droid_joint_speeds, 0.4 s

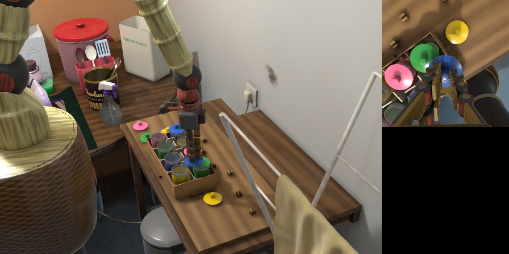R joints -5 20 47 94 -1 19 30, 513 38 176, 1 -1 -100, -42 -91 0, 13. Torso joints 418. Base. Camera 253 -1132 1085, 18 81 -56, 97 -25 -5

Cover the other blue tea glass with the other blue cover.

[-0.43, -0.10, 0.06, 0.14, 0.01, -0.11, 0.42, 0.94, 0.000, 0.000, 0.000, 0.000]
